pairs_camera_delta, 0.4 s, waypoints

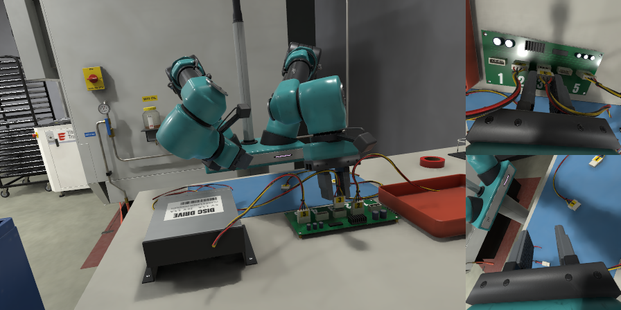R 17 5 674, 59 25 77, 63 46 -63, 36. L 206 75 556, 13 99 0, -99 13 -9, 22. Camera 1142, -11 -96 -26

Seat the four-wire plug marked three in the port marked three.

R: position x=+0 y=+0 z=+0 grip=+1 | L: position x=+0 y=+2 z=+0 rotation rx=+0.0 ry=-0.1 rz=-0.2 grip=-22
